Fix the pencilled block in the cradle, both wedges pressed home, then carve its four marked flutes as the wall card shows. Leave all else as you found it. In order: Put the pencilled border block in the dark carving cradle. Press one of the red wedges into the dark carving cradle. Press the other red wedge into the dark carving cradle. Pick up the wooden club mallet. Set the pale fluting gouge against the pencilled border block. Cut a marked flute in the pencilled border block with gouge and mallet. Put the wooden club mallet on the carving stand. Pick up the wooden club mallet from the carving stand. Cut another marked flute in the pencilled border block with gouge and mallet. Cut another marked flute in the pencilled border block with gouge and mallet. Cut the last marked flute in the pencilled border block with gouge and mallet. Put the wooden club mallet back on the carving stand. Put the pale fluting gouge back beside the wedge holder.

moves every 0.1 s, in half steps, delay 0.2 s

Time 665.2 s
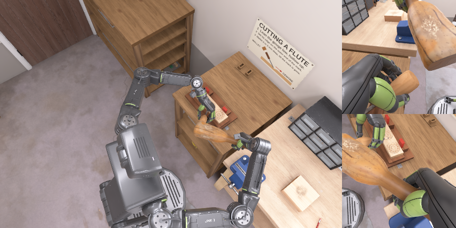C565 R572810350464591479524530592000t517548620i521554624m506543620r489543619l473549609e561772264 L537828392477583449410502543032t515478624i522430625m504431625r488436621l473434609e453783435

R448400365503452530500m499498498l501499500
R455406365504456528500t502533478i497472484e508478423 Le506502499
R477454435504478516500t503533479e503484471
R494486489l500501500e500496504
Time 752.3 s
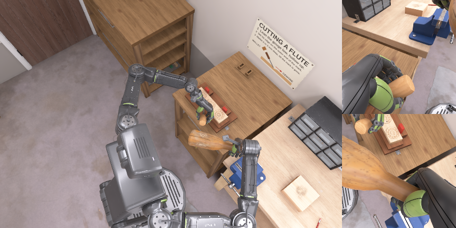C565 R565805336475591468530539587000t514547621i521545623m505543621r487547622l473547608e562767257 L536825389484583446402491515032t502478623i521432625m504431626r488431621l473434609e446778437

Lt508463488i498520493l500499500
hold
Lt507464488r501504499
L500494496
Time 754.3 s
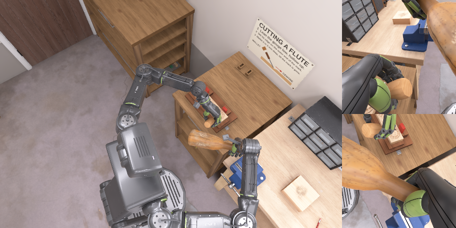C565 R565805337474591467530540587000t514547621i521545623m505543621r487547622l473547608e562766257 L545819380487591462406501534027t490476619i521437624m505432625r489427622l472433609e459778435

L549534460521526480500e561512474
L543538470517520484500e552514474
L535544481512514489500
L530550488509510491500
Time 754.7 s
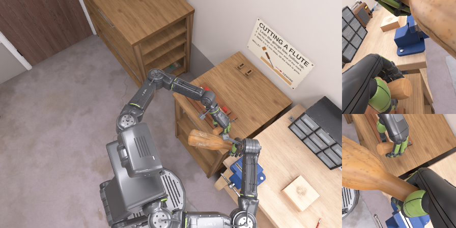C565 R565805337474591467530540587000t514547621i521545623m505543621r487547622l473547608e562766257 L557827372494597478416507554027t490476619i521437624m505432625r489427622l472433609e472781430

L524554494508508493500
L521554498506506494500
L520550499504506495500
L517544498504506495500t513467491l502502500
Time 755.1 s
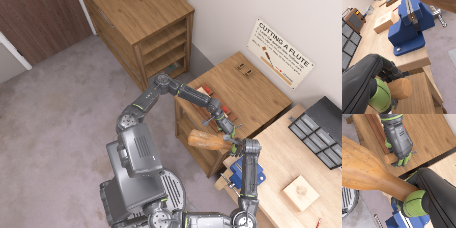C565 R565805337474591467530540587000t514547621i521545623m505543621r487547622l473547608e562766257 L565838370499599486422508562027t490476619i521437624m505432625r489427622l472433609e479786425

L512528496
L507518496503502496500
hold
hold
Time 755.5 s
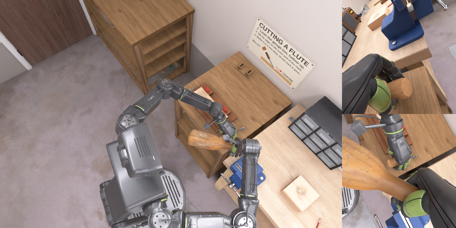C565 R565805337474591467530540587000t514547621i521545623m505543621r487547622l473547608e562766257 L569848369501599488424508565027t489476619i521437624m505432625r489427622l473433609e483791421

L497496499
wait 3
L498498501
L497498504
L496498502
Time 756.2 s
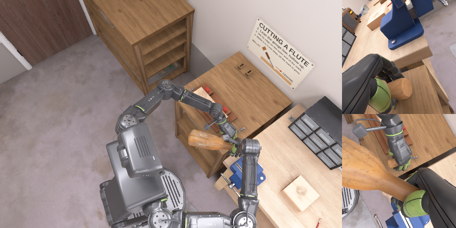C565 R565805337474591467530540587000t514547621i521545623m505543621r487547622l473547608e562766257 L569849369502599489425509565027t489476619i521437624m505432625r489426622l473433609e483792421

hold
hold
L497502499
L497510499
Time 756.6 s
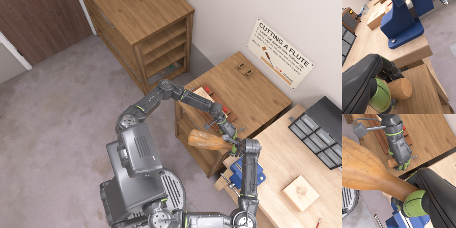C565 R565805337474591467530540587000t514547621i521545623m505543621r487547622l473547608e562766257 L569849370502599489425509565027t489476619i521437624m505432625r489426622l473433609e483792421

L496516497
L498516496
L499510498
L499506498
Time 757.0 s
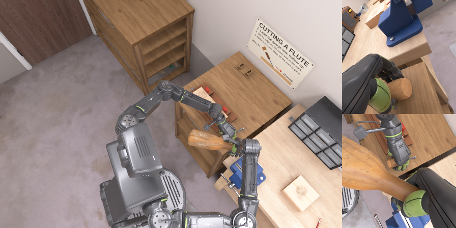C565 R565805337474591467530540587000t514547621i521545623m505543621r487547622l473547608e562766257 L569852370502599489425509565027t489476619i521437624m505432625r489427622l473433609e482793420

Lm500511495l500502500
Lt510475495i500510497m500509497r501505499l500501500
Lt503491499i500503499m500503499r500502500
Lt500501500i500499500m500499500r500499500l500499500
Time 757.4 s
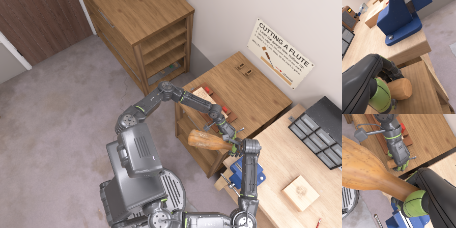C565 R565805337474591467530540587000t514547621i521545623m505543621r487547622l473547608e562766257 L569854370502599489425509565027t489476619i521437624m506432625r489427622l473432609e483794420

L497498499501504502500t500503500i499496500m500496500r500496500l500497500
L497498499503506501500t500504499i500495500m500495500r500494500l500495500
L500496500504508498500t513515503i500481501m499484500r499485499l499484500
L500496500504510498500t519513504i500483501m499487500r499490499l500486500
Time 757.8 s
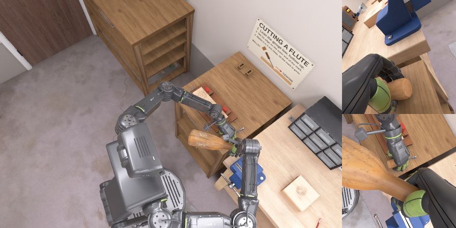C565 R565805337474591467530540587000t514547621i521545623m505543621r487547622l473547608e562766257 L569854370501599489426508567033t489480619i521434624m506429625r489424622l473430609e483794420

L500496500504512498500t519508504m499492500r499497499
L501498502505514497500t512501502l500496500
L502498504508516498500t507499501m499500500
L501496502508518498500
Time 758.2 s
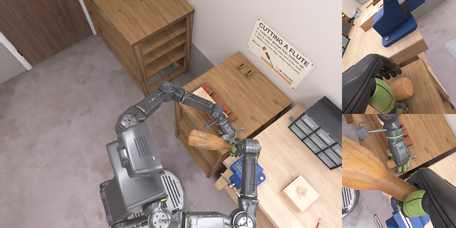C565 R565805337474591467530540587000t514547621i521545623m505543621r487547622l473547608e562766257 L570854371502600492431508572061t509493624i521417625m505415626r488414621l473415609e484795419

L501496502507520496500t502499500e518492491
L502496504507522496500
L503496505510524497500t501499500
L502498504510524497500
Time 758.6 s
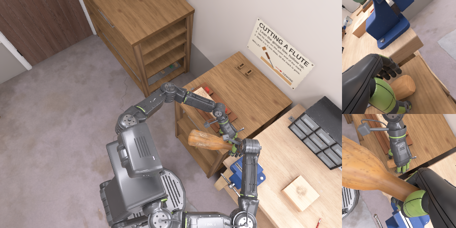C565 R565805337474591467530540587000t514547621i521545623m505543621r487547622l473547608e562766257 L571854372504600497443505582060t514491624i521416625m504415626r488415621l473413610e486794417

hold
L497496499502504499500i500499500
hold
hold
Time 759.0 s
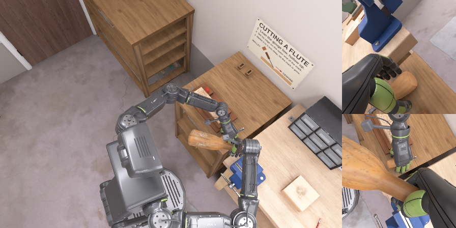C565 R565805337474591467530540587000t514547621i521545623m505543621r487547622l473547608e562766257 L571854373505600501454501589060t515491624i521416625m504415626r488415621l473413610e489793415

L498498501500504500500t500495500i500505500m500505500r500505500l500503500
L501500502500508500500t501491500m500502499r500507500l500506500
L501500502500508500500t500496500i500505500m500504499r500504500l500502499
Lt500496500i500505500m500505500r500505500l500502499
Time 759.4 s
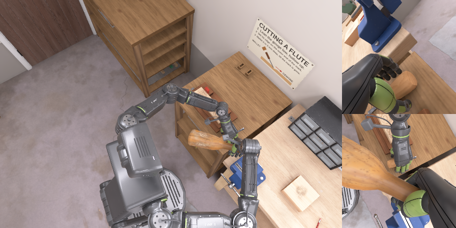C565 R565805337474591467530540587000t514547621i521545623m505543621r487547622l473547608e562766257 L571854373505600501456501590055t515488624i521418625m504418626r488418621l473416610e489793415

L498498501500502500500t500497500i500505500r500505500l499504500
Lt500496500i500505500m500504500r500505500l499506500
Lt500496500i500504500m500505500r500505500l500506500
Lt500496500i500504500m500505500r500505500l500505500
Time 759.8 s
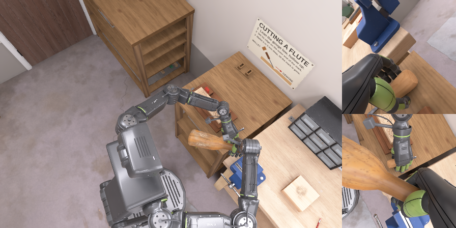C565 R565805337474591467530540587000t514547621i521545623m505543621r487547622l473547608e562766257 L572854374505600501459501591044t515482624i521425625m504423625r488425621l472421609e490793414

Lt500496500i500504500m500505500r500505500l500506500
Lt500501500i500499500m500505500r500505500l500505500
Lm500505500r500505500l500505500
Lt500495499i500502500m500501500r500502500
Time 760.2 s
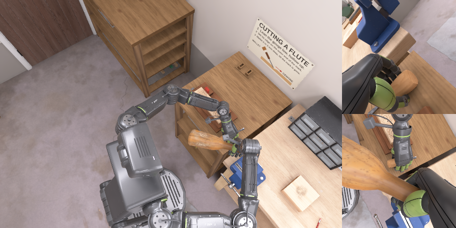C565 R565805337474591467530540587000t514547621i521545623m505543621r487547622l473547608e562766257 L572854374505600501459501591036t515480625i521428625m504429625r488431621l472428609e490793414

Rt511535477i495469478 Lt502479495i499510498m500503498
Lt503466489i499517496m500506497
Lt503463486i499520494m500510496
Lt503465487r500506498
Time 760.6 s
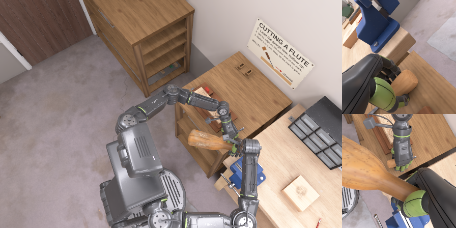C565 R565805337474591467530540587000t514547621i521545623m505543621r487547622l473547608e562766257 L572854374505600501459501591033t515477624i521428625m504430625r488433622l472432609e490793414

Li500522494m501512496l500501500
hold
Lt503465487
hold
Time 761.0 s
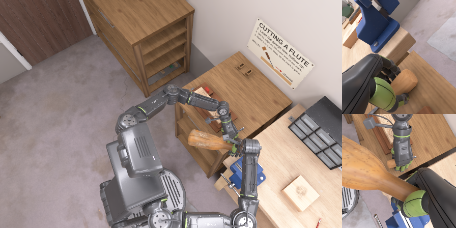C565 R565805337474591467530540587000t514547621i521545623m505543621r487547622l473547608e562766257 L572854374505600501459501591032t516476624i521428625m504430625r487434621l472432609e490793414

hold
R500490491 L496488497
R500484479 L495478498
R502476462 L494464497
R505470445503502505500 L493450495
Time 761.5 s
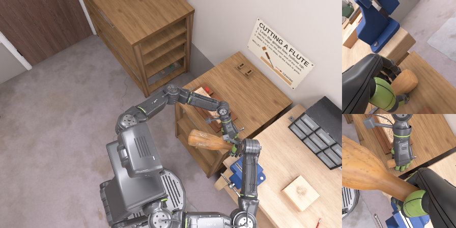C565 R565805336474591467530540587000t514547621i521545623m505543621r487547622l473547608e562766256 L572854374505600501459501591032t516477624i522429625m504430625r487435621l473433609e490793414

R509466432 L491436491
R511466424 L489430488499498503500
R511470419501502506500 L487432480496492505500e499468512
R512478416 L482438471492486507500e499468512
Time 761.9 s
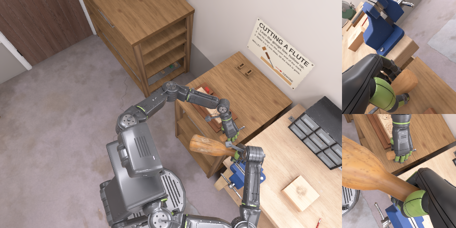C565 R567800326474591467531540586000t514547621i521545623m505543621r487547622l473547608e561765247 L571844373505600501459501591032t516477624i522429625m504430625r487435621l473433609e489789417

R513484411 L478446464490480510500e494480510
R513490407503502505500 L475454457487476514500e495486507
R513494407 L473456451485472515500e495486507
R512494409501502506500 L472454449483470516500e495484507
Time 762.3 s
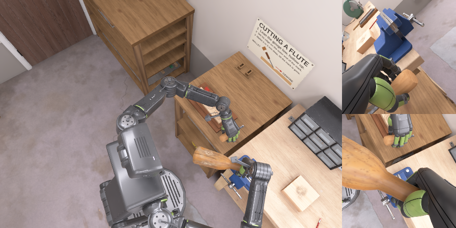C565 R570796308473591467532540586000t514547621i521545623m505543621r487547622l473547608e558764232 L567831367500600496450503586032t516477624i522429625m504430625r487435621l473433609e488783420

R511494410 L470454448482470517500e495482507
R511494415501502506500 L471454450482470517500
R512494421 L471454450482468517500
R509494429 L471456450483468516500
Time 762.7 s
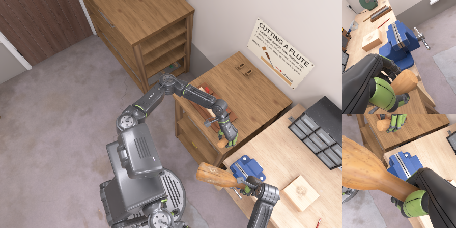C565 R573796288472590468533541585000t514547621i521545623m505543621r487547622l473547608e551766217 L561822356490598484432506573032t516477624i522429625m504430625r487435621l473433609e486779422

R506494452502502504500 L474462455485474515500
R502494474 L477466465486478512500
R500494491 L482476475489484508500
Re500494500 L488484486494490506500e502500499
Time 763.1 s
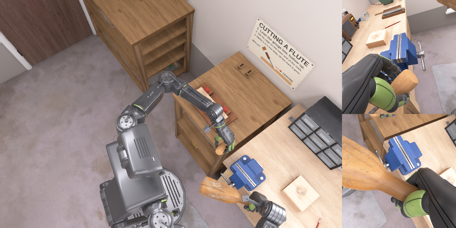C565 R576796273471590468533541585000t514547621i521545623m505543621r487547622l473547608e544766207 L555814345484594470417504556032t516477624i522429625m504430625r487435621l473433609e486776423

L492490493e505492497
hold
hold
hold
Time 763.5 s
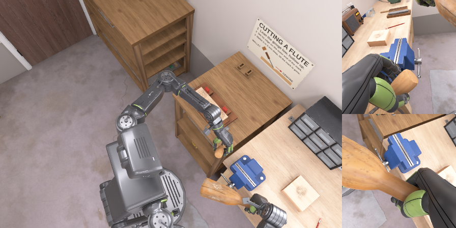C565 R576796271471590468534541585000t514547620i521545623m505543621r487547622l473547608e543765206 L553810341483592464413503549032t516477624i522429625m504430625r487435621l473433609e486774423

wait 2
R496494505 L497498504
R496494509
R496494509
R497494506
